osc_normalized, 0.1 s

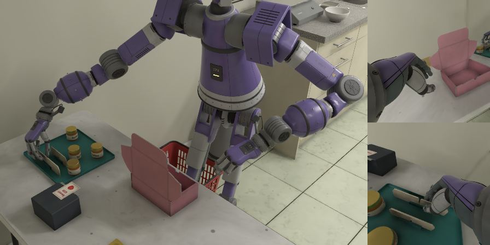R 521 -493 42, 7 33 -94, 98 -21 0, 12, tips 15 33 124, 23 59 126, 6 60 125, -10 40 66. L 361 206 176, 15 -43 -89, -92 27 -29, 25, tips 15 -27 124, 23 -67 125, 6 -67 125, -10 -40 66. Base. Camera 1358 671 1054, -72 -44 -54, -54 84 2

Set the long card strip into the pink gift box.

[0.000, 0.000, 0.000, 0.000, 0.000, 0.000, 0.93, 0.000, 0.010, 0.007, 0.000, -0.025, 0.001, 0.000, -0.015, 0.001, 0.000, 0.000, 0.000, 0.000, 0.000, 0.000, 0.000, 0.000, 0.000, 0.48, 0.000, 0.000, 0.000, 0.000, 0.000, 0.000, 0.000, 0.000, 0.000, 0.000, 0.000, 0.000, 0.000, 0.000, 0.000]
